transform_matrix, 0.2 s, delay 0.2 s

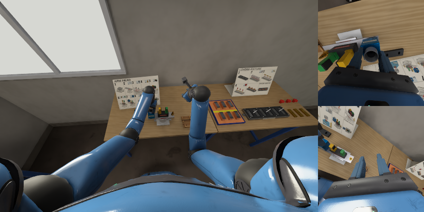R 579 -218 388, 71 -1 -71, 50 -71 50, 35. L 606 26 167, -1 0 -100, 36 93 0, 47. Base. Camera 104 -5 893, 60 -4 -80, -7 -100 0
right matrix: 0.505 0.495 0.707 0.579 0.704 -0.710 -0.005 -0.218 0.500 0.501 -0.707 0.388; gripper: 0.035
left matrix: -0.934 0.357 -0.008 0.606 0.357 0.934 0.002 0.026 0.008 -0.001 -1.000 0.167; gripper: 0.047
base: 0.000 0.000 0.000

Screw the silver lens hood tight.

right matrix: 0.505 0.495 0.707 0.579 0.704 -0.710 -0.005 -0.217 0.500 0.501 -0.707 0.388
left matrix: -0.849 -0.529 -0.007 0.606 -0.529 0.849 -0.005 0.026 0.009 0.000 -1.000 0.167
